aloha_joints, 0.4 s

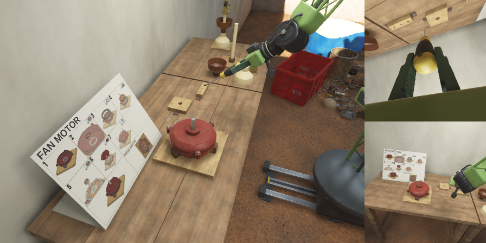R joints 3 28 121 -108 28 -42, 837 -144 220, 56 -47 -68, 65 76 2, 32. Torso joints 580. Base. Camera 1228 705 728, -16 -74 -65, -98 21 0
[0.049, 0.480, 2.108, -1.884, 0.482, -0.725, 0.31, 0.580, 0.000, 0.000, 0.000]

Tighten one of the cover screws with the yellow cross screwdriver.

[0.032, 0.468, 2.004, -1.376, 0.413, -1.221, 0.00, 0.580, 0.000, 0.000, 0.000]
